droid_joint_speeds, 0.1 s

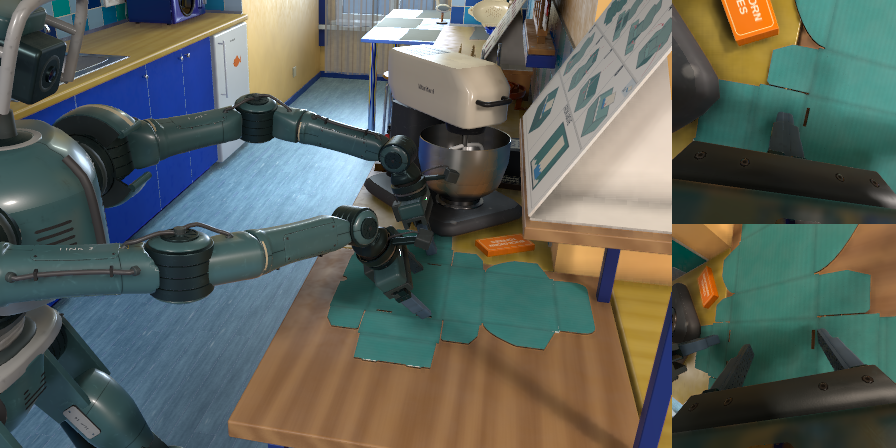R joints 87 -20 -97 35 -99 44 -127, 627 219 41, 50 44 -75, 24 -90 -38, 90. L joints 95 50 -106 62 95 -60 9, 634 419 22, 36 -1 -93, -3 -100 0, 0. Torso joints 331. Base. Camera 684 -839 658, -17 89 -42, 98 20 1

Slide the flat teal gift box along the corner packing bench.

[-0.06, 0.00, -0.01, -0.04, 0.01, 0.01, 0.01, 0.19, -0.06, -0.01, 0.00, 0.02, -0.02, 0.06, 0.04, 1.00, -0.001, 0.000, 0.000, 0.00]
